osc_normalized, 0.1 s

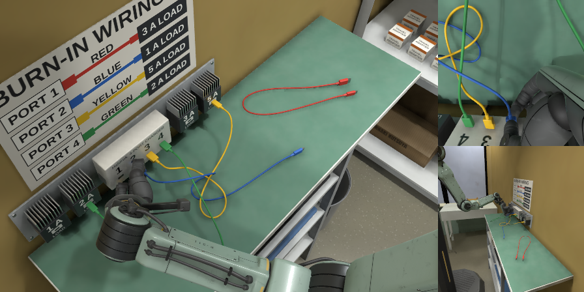R 488 -445 84, -11 -99 -12, 11 10 -99, 0, tips 22 45 128, 24 67 131, 8 54 75, -13 52 67. Base. Camera 443 101 928, -12 -55 -82, -98 21 0

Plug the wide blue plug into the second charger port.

[0.003, -0.006, 0.003, 0.000, 0.000, 0.000, 1.00, 0.000, 0.000, 0.000, 0.000, 0.000, 0.000, 0.000, 0.000, 0.000, 0.000, 0.000, 0.000, 0.000, 0.000, 0.000]
